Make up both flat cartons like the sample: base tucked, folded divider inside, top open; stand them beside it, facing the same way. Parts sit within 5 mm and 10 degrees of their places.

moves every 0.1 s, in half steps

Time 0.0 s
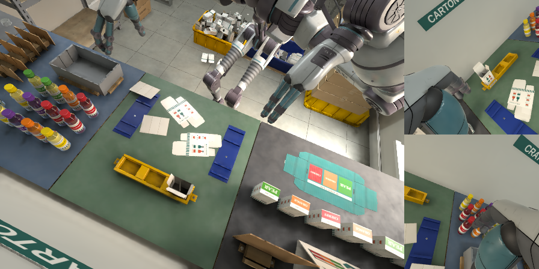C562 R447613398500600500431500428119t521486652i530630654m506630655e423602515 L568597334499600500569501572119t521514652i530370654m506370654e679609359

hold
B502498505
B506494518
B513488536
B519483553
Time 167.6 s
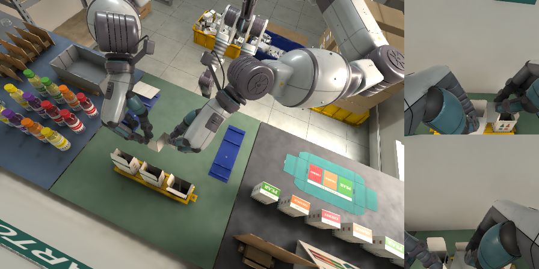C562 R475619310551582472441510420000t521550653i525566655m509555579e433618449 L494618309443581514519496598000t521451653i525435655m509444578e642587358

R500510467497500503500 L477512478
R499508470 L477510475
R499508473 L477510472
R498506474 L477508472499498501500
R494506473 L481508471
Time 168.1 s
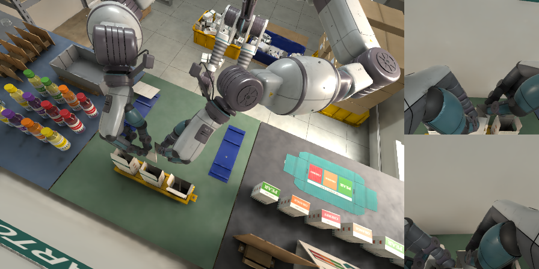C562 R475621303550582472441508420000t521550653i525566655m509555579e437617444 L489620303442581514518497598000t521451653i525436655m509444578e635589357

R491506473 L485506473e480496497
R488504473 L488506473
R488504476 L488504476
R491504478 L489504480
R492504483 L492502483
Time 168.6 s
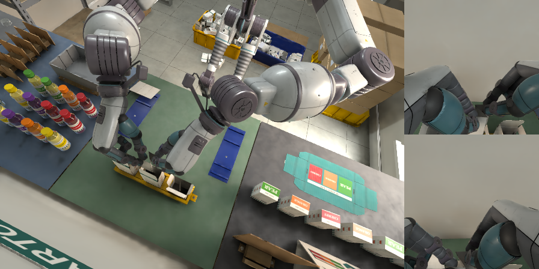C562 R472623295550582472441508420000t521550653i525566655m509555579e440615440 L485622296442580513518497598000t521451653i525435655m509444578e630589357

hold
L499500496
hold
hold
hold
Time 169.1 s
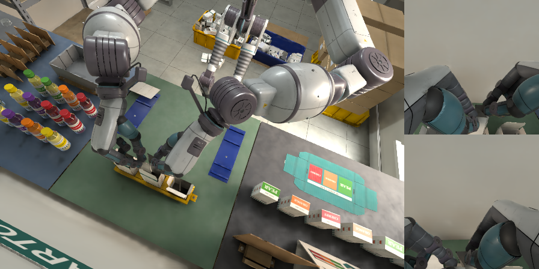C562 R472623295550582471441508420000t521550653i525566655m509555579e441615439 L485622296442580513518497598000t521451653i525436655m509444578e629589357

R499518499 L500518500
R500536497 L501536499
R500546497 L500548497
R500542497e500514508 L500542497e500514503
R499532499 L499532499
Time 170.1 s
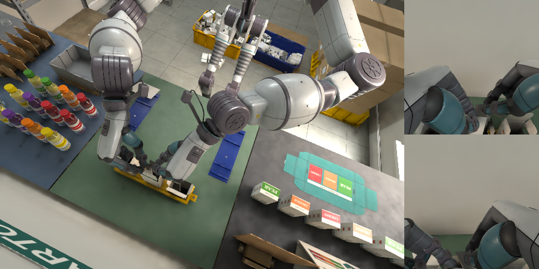C562 R471634294550582471441508420000t521549653i525566655m509555579e441619441 L485633295442580513518497598000t521451652i525435655m509444578e629594357

R494500500m500500501 L506500500
R494500500t500499500i500501500 L506500500t500501500i500499500
R494500500t500499500i500501500 L506500500t500501500
R494500500t500497500i499503500 L506500500t500503500i499497500
Rt500493500i499507500m500500502 Lt501507500i499491499m500501504
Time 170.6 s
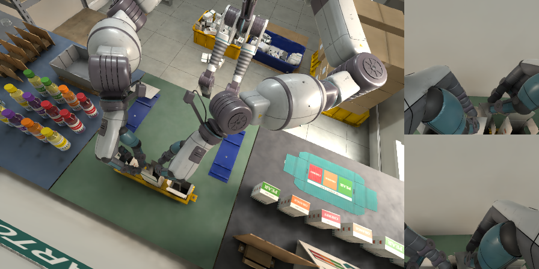C562 R470634294550582472441508420000t521546653i525569655m509555580e441619441 L486633295442580513518497598000t521454653i525432655m509444578e631594358

R496496501t501498500i500503500m500501505 L503496500t500502500i499496500m500501506
R490482507t500496500i499504500m500500506 L511484498t500504500i499494500m500501504
R481466512499496501500t500498500i499503500 L524468494500502500500t500506501i499494501m500501507
R481458515494484511500m500497506 L547452494500506500500i499493500m500499505
R488462511492470521500i500502500m500498505 L568446499499510499500m500498505e562468505
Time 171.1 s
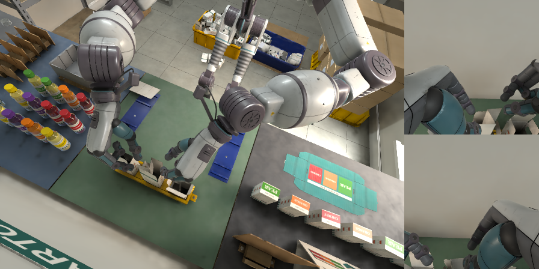C562 R466628297548584473446503416002t521541653i524575655m509554588e438617443 L493626295442581514520497598009t521463653i523422655m509445588e635592358

R500472506488458528500m500499505 L592450504497520500500t500501500m500500503e585466511
R508482500486452532500 L604458509496528498500m500500503
R513492499486452532500m500501502 L600472510497528500500
R514490498486452532500m500501502 L579476511499524499500m500500502
R513494499486450532500 L545488507
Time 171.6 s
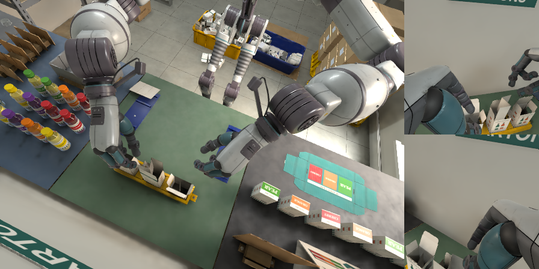C562 R468624297532592479488483402003t521541653i524575655m509554593e436612442 L516617297447582522539501592010t521463653i523420655m509445591e656586363

R513496499486450532500 L514494503500506500500
R514496498485450531500 Lm500501501
R514496498485450531500 L500502500
R516496499486450532500
R517496501486452532500e505480485
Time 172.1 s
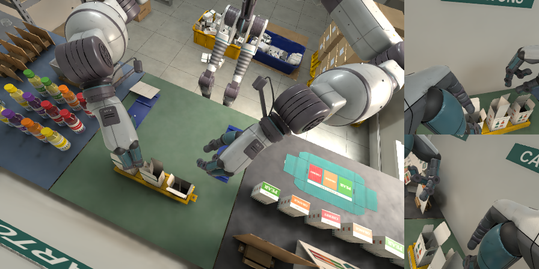C562 R471623297515596478537474411003t521541653i524575655m509555593e437608439 L517617298447582523540501591009t521463653i523420655m509446593e658586363

R517496501486452532500 L500500500
R514498500486450532500
R514498500486450532500
R514498500486450532500
R514496500486452532500
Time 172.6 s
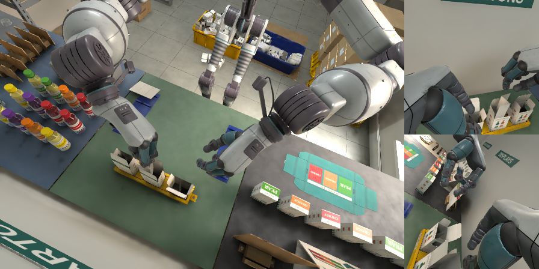C562 R474622296499595468577480440003t521541653i524575655m509555593e440604435 L516617298447582523540500591009t521463653i523420655m509446593e658586363

R514498500486452532500
R516500502486452532500
R513500502488454531500
R511498500489462527500
R508498500492470521500e506480489
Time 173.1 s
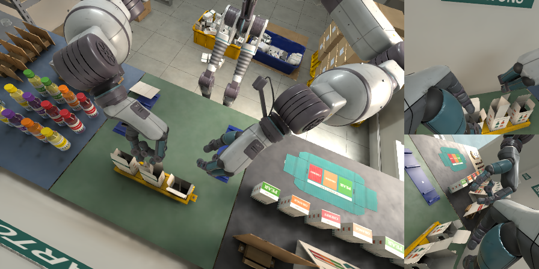C562 R478622296490588454597498476003t521541653i524575655m509555593e443600430 L516617298447582523540500591009t521463653i523420655m509446593e658586363

R506500500497484511500
hold
hold
R499500501500500500500
hold
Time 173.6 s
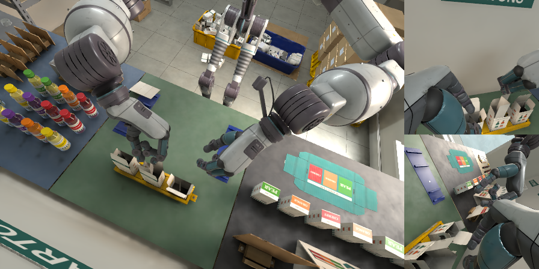C562 R478622296490588453598501480003t521541653i524575655m509555593e443599430 L516617298447582523540500591009t521463653i523420655m509446593e658586363

R500504500
R503522503499498501500t500502499i500497499m500500499
R504540507497496500500t501500500i499500500m500499500
R503550509497496500500t501501500i500498500m500500499
R501544504497496500500t501504499i501496499m500500497
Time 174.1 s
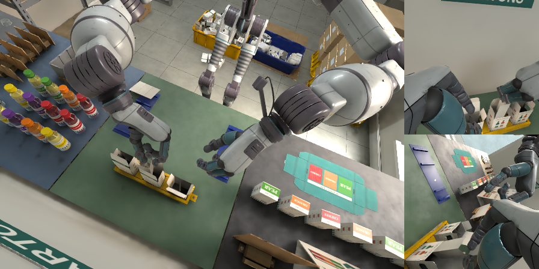C562 R478630297490587451598501483002t522542653i524574655m509554593e443603432 L516617298447582523540500591009t521463653i523420655m509446593e658586363

R501534501t500507498i501492497m500499496
R501528501t500498501i500502501m500500501
R500516500
Ri499506502
R500500500t500503500i500498499m500500499
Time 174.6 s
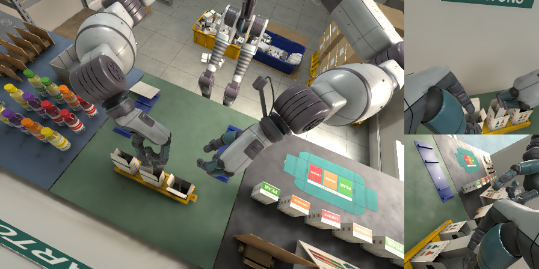C562 R478634298491587451599501483002t522542653i524574655m509554593e443606433 L516617298447582523540501591009t521463653i523420655m509446593e658586363

Rt500507498i501493498m500499496
Rt501512497i502488497
Rt501513496i502488496m500500496
Rt499495502i499505502m500501504
Rt499498500i499501500m500501503
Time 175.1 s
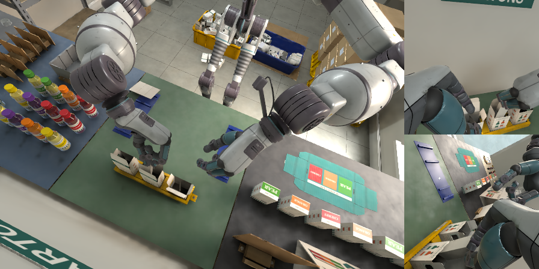C562 R478634298491587451599501483000t522548652i525568654m509554590e443607433 L516617298447582523540500591009t521463653i523420655m509446593e658586363

Rt500504498i501495498m500501500
R500502500t501513496i502487496m500500496
R500518494504500499500
R499536490509500497500t501510497m500500496
R498552486516500493500t501510497i502490496m500500496
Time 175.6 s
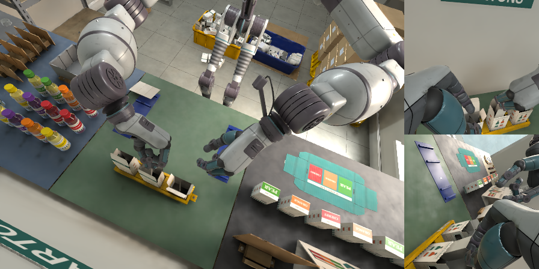C562 R479639297492589454599500484000t522550652i525566654m509555586e445607431 L516617298447582523540501592009t521463653i523420655m509446593e658586363

R496558484522498491500t501511497m500500496
R496560487522494491500m500500496
R497556494516488493500m500500496
R497546500504488499500
R500534503493490504500i501489496m500501497e498512504
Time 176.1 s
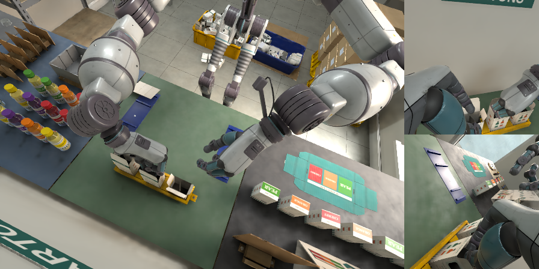C562 R478653295500594465600496491000t522551652i525566654m509555581e456606422 L517617298447582523540500591009t521463653i523420655m509446593e658586363

R500520503491494503500
Rt501508497i501491497
Rt500502499i501497499m500499501
Rt500499500i501500500
Ri500501500
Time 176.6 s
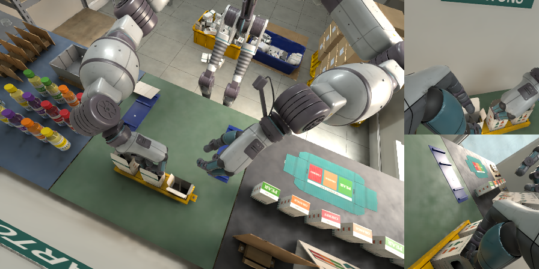C562 R478654295501593462600497493000t522550652i525567654m509555580e455607424 L517617298447582523540501591009t521463653i523420655m509446593e658586363

Rt500499500
Rt500498500i500501500
Rt500496500i500503500
Rt499490501i499509500m500500503
Rt499487501i498513500m500497505
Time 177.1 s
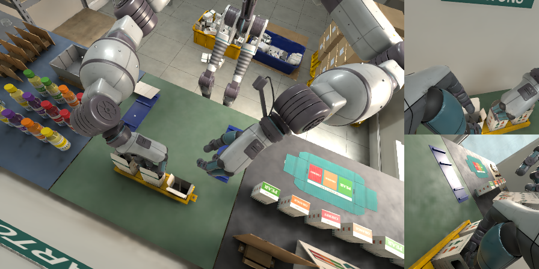C562 R478654295501593462600497493000t522547652i525570653m509554582e455607424 L517617298447582523540500591009t521463653i523420655m509446593e658586363

Rt499485502i498514501m500500508
R500502500499500501500t499484502i498516502
Rt499484502i498517503m500500504
Rt499484502i497517503m500500503
Rt499489502i498513502m500501504
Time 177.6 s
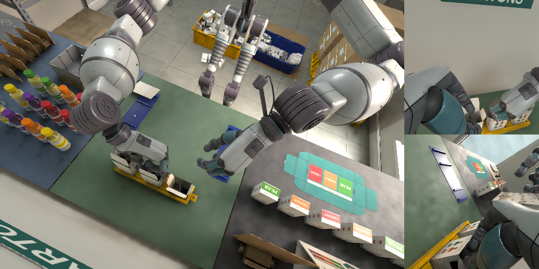C562 R478653296500592462600497493004t522541651i524576653m509553590e454607424 L517617298447582523540501591009t521463653i523420655m509446593e658586363

Rt500495502i499507502
Rt500501501i500502501m500501501
Rt501507499i501496499m500500496
Rt501510497i501491497
Rt501506498i501494498m500500496
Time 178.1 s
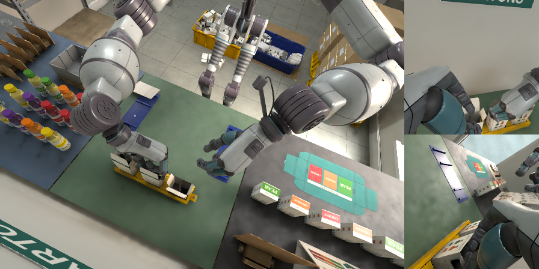C562 R478654296500592462600497493000t522548650i525570651m509554588e454607424 L517617298447582523540500592009t521463653i523420655m509446593e658586363

Rt500501500i500500501m500500496
Rt499497502i499504502m500500496
Rt499496502i499505502
Rt499494502i499506502m500499500
Rt499489502i498509502m500499504
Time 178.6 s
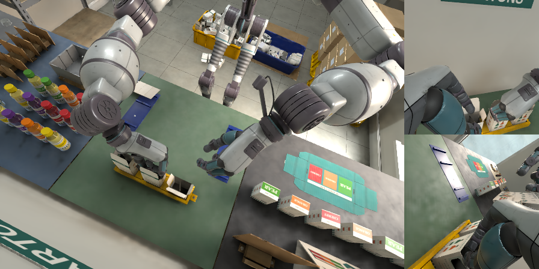C562 R478654296500592462600497493000t522548651i524572653m509554585e454607424 L516617298447582523540501591009t521463653i523420655m509446593e658586363

Rt499485502i498512502m500500507
Rt499484502i498512502
Rt499483502i498514502m500501504
Rt499482503i498515502m500500503
Rt499482503i498517502
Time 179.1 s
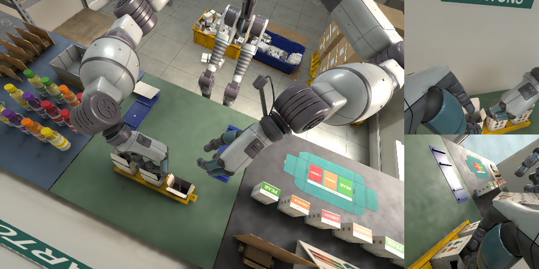C562 R478653296500592462600497493004t522540652i524576653m509554593e454607424 L517617298447582523540501591009t521463653i523420655m509446593e658586363

Rt499482503i498517502
Rt499481502i498518502
Rt498479502i497520502
Rt498477503i497521503
Rt499476503i497523503
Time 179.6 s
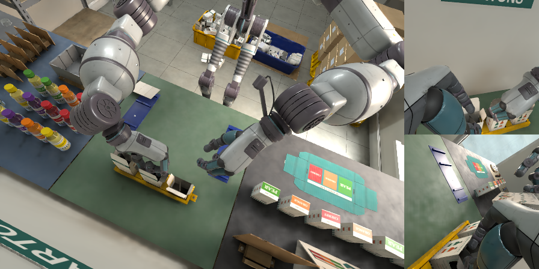C562 R478653296500592462600497493005t522540651i524576653m509554593e454607424 L517617298447582523540501591009t521463653i523420655m509446593e658586363

Rt499475503i497524503
Rt499473503i497526502
Rt498472503i496527502
Rt498471503i496529502
Rt499470503i496530502
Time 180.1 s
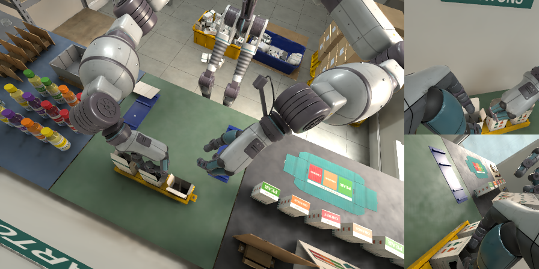C562 R478652296500592462600497493007t521538652i524578653m509554593e454607424 L517617298447582523540501591009t521463653i523420655m509446593e658586363

Ri496530502
Ri496530502
Rt500471502i496531502
R500512497i496532502
R500504497t500480503i497523503
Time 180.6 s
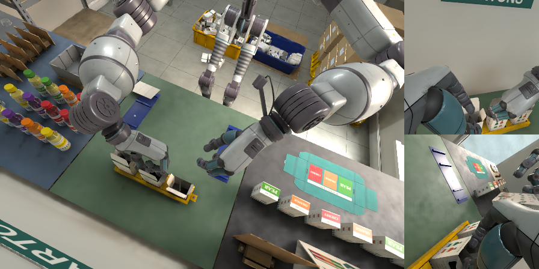C562 R478652296500592462600497494009t521538652i523579654m509554593e454607424 L517617298447582523540501591009t521463653i523420655m509446593e658586363

R500496497t500496502i499505502
R499494496t500501502i500498501
R502496496t501504501i500496500
Rt501505499i501494499m500500499
R500498500t502511497i502488497m500500496
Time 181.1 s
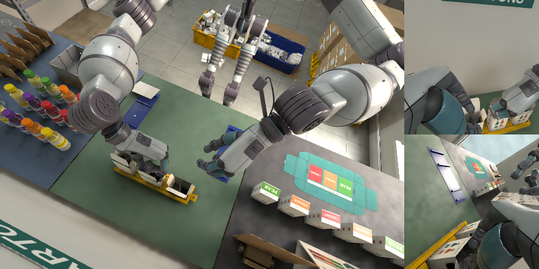C562 R479650295500592462600497493006t521539653i524577655m509554593e454606424 L517617298447582523540500592009t521463653i523420655m509446593e658586363

R499498501500500500500t500501500i500499500m499500500
hold
R500500500m500500502
R500484500
R500462500
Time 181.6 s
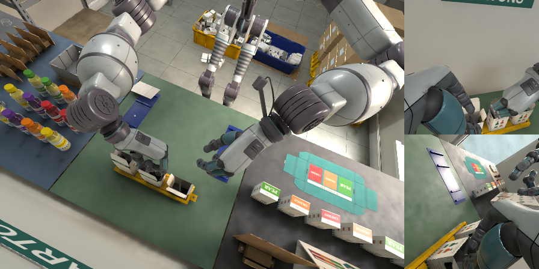C562 R478648295500592462600497493006t521539654i524577655m509554593e454606424 L516617298447582523540500591009t521463653i523420655m509446593e658586363

R497440508
R494428520
R488428528e463478522
R488438534
R489464527
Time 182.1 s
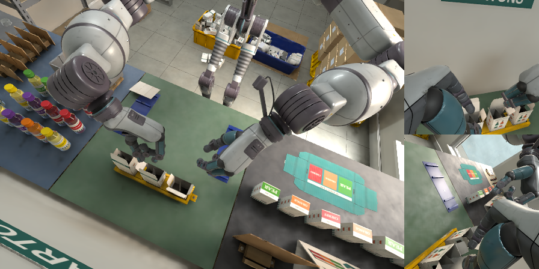C562 R476631301499592461600498493006t521539654i523577655m509554593e446601427 L516617298447582523540501591009t521463653i523420655m509446593e658586363

R495488513
hold
hold
hold
hold
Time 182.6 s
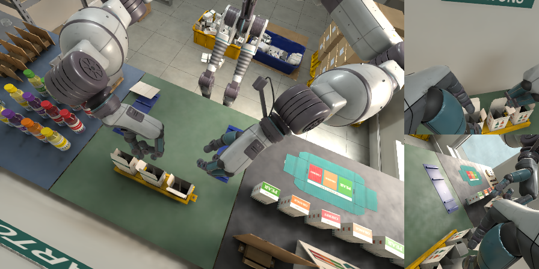C562 R476631302500592462600497493006t521539654i523577655m509554593e445601428 L517617298447582523540500591009t521463653i523420655m509446593e658586363

R495504527505512490500t500499500i500502500 L504480510513496493500
R488508555506526480500t500495500i499505500 L511460520526492484500
R476514580509538472500t500492500i499508500 L512438530537488478500e474442484
R475514593511542468500t501489500i499510500 L513430537543486473500
R476516600512546464500t501489500i499511500e431560625 L517424536546484473500
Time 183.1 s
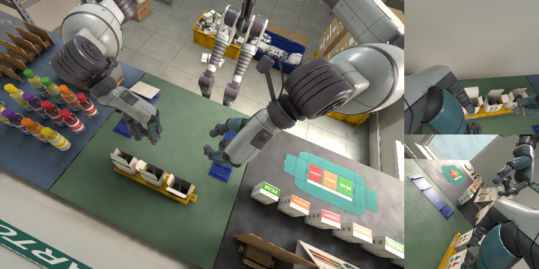C562 R472633319508594468592480465019t521530654i523586655m509554593e433612445 L520605305456580541529470591009t521463653i523420655m509446593e654577361

R477518598512546464500t501488500i499512500 L520426536546484473500
R479518597512546464500t500488500i499512500 L519434532542486474500
R479520597512546464500t499488500i499511500 L516448526535490478500
R477518598512546464500t500488500i500511500 L508468514520496486500
R477518598511546465500t500488500i500511500 L503486506
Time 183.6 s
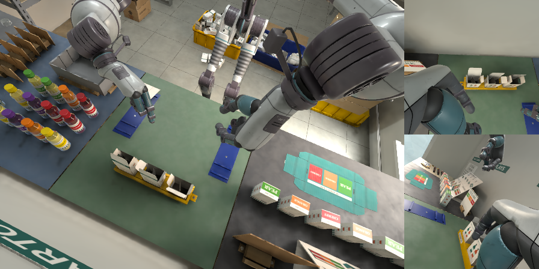C562 R467637344524593471560462429046t521513654i521603655m509554593e419623479 L524592312464572559514442580009t521463653i523420655m509446593e646566358

R479518600512546466500t500488500i500511500e463508642
R480518598514544465500t500489499i500511499e467494643 L500500500501500499500
R479518600512544464500
R477520598511546465500
R479522600512546466500t500498500i500501500
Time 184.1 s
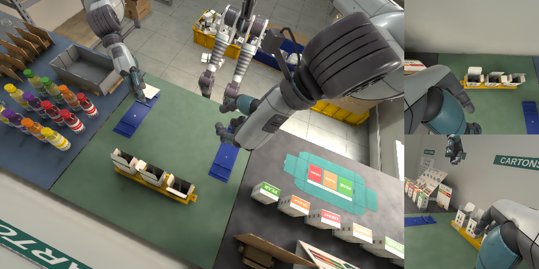C562 R462641366537587468518459410064t521501653i521616654m509554593e411621516 L523592312464572559514441580009t521463653i523420655m509446593e645566358

R480518598512546466500
R483518593512542466500
R483516587511540468500e498446609
R485516580511538471500e499440595
R486514573509534475500e498432579
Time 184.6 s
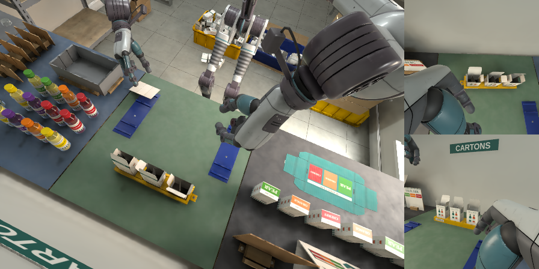C562 R457645390547579460473470409065t521499653i521616654m509554593e409608546 L524592312464572559514441580009t521463653i523420655m509446593e645566358

R491510549508522482500e497448549
R498504521e498474518
Re499494501
R500502497
hold
